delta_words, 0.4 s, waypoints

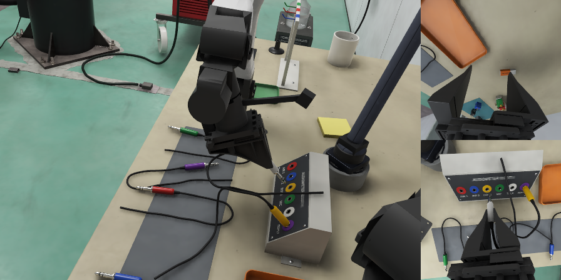R 148 470 566, 37 92 -14, -8 -13 -99, 12. L 200 453 189, 0 100 -2, 60 -1 -80, 75. Camera 582, 6 61 79, 100 -9 0

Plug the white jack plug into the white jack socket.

R left 14 up 4 near 46 tipaway 0 close 9 L right 0
